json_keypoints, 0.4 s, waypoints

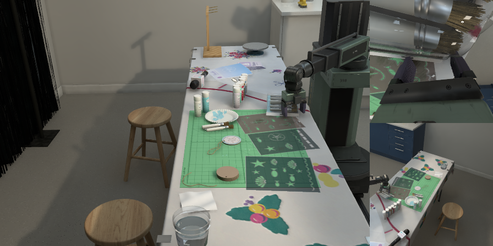R 478 -381 764, -3 7 -100, -27 96 7, 78. Base. Camera 2231 -740 1551, -90 -8 -43, -6 100 -5
{"arm": {"points": [481.6, -389.6, 883.7, 491.3, -428.4, 760.4, 465.0, -334.2, 767.6]}, "base": [0.0, 0.0, 0.000]}

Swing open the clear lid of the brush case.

{"arm": {"points": [481.2, -392.3, 882.6, 490.0, -424.0, 758.4, 465.9, -335.9, 768.1]}}
